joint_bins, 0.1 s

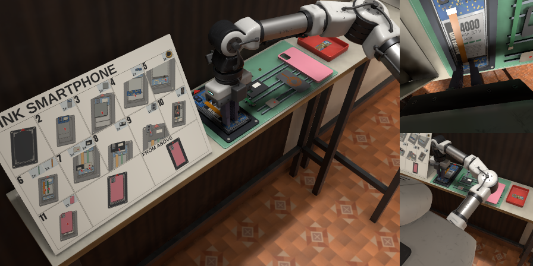R joints 16 104 -86 94 -68 95 -106, 654 285 33, -14 -1 -99, 9 -100 -1, 16. Torso joints 555. Base. Camera 95 782 783, 55 -40 -74, -58 -81 1

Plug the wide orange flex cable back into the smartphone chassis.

128 130 127 128 119 124 127 37 128 128 128 128
